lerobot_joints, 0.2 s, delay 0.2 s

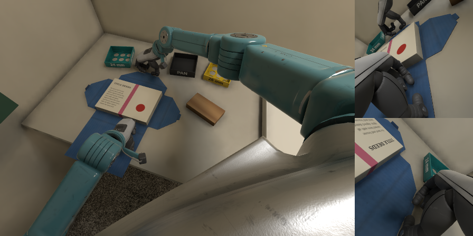R joints 71 19 -77 33 101 -38 -43, 666 -187 -4, 3 3 -100, 76 65 5, 15, tips 16 22 106, 18 61 108, 7 44 74. L joints 26 14 -56 110 3 -74 33, 405 -12 -3, 4 -2 -100, -87 49 -5, 11, tips 18 -29 106, 18 -66 108, 6 -43 74. Torso joints 308. Base. Head -29 60. Camera 125 -32 546, 44 -25 -87, -49 -87 0
{"right_j1.pos": 71.0, "right_j2.pos": 18.9, "right_j3.pos": -77.5, "right_j4.pos": 33.2, "right_j5.pos": 100.8, "right_j6.pos": -38.3, "right_j7.pos": -43.2, "right_grip.pos": 16, "right_thumb_x.pos": 16.4, "right_thumb_y.pos": 22.0, "right_thumb_z.pos": 105.7, "right_index_x.pos": 18.0, "right_index_y.pos": 60.5, "right_index_z.pos": 108.1, "right_middle_x.pos": 6.6, "right_middle_y.pos": 43.9, "right_middle_z.pos": 74.4, "left_j1.pos": 25.7, "left_j2.pos": 14.2, "left_j3.pos": -56.3, "left_j4.pos": 110.0, "left_j5.pos": 3.3, "left_j6.pos": -73.6, "left_j7.pos": 32.5, "left_grip.pos": 11, "left_thumb_x.pos": 17.5, "left_thumb_y.pos": -28.6, "left_thumb_z.pos": 106.0, "left_index_x.pos": 17.6, "left_index_y.pos": -65.5, "left_index_z.pos": 107.9, "left_middle_x.pos": 6.2, "left_middle_y.pos": -43.3, "left_middle_z.pos": 74.1, "t1.pos": 307.8, "forward.pos": 0.0, "left.pos": 0.0, "turn_left.pos": 0.0, "pan.pos": -29.4, "tilt.pos": 60.0}

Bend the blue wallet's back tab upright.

{"right_j1.pos": 70.9, "right_j2.pos": 19.0, "right_j3.pos": -77.5, "right_j4.pos": 33.3, "right_j5.pos": 100.7, "right_j6.pos": -38.3, "right_j7.pos": -43.2, "right_grip.pos": 0, "right_thumb_x.pos": 16.6, "right_thumb_y.pos": 28.4, "right_thumb_z.pos": 105.0, "right_index_x.pos": 18.9, "right_index_y.pos": 54.3, "right_index_z.pos": 105.2, "right_middle_x.pos": 6.6, "right_middle_y.pos": 44.0, "right_middle_z.pos": 69.7, "left_j1.pos": 25.5, "left_j2.pos": 14.2, "left_j3.pos": -56.5, "left_j4.pos": 109.3, "left_j5.pos": 3.0, "left_j6.pos": -72.9, "left_j7.pos": 32.6, "left_grip.pos": 12, "left_thumb_x.pos": 18.5, "left_thumb_y.pos": -27.6, "left_thumb_z.pos": 108.0, "left_index_x.pos": 17.6, "left_index_y.pos": -65.5, "left_index_z.pos": 108.1, "left_middle_x.pos": 6.2, "left_middle_y.pos": -43.3, "left_middle_z.pos": 73.3, "t1.pos": 307.4, "forward.pos": 0.1, "left.pos": 0.1, "turn_left.pos": 0.0, "pan.pos": -29.4, "tilt.pos": 59.9}
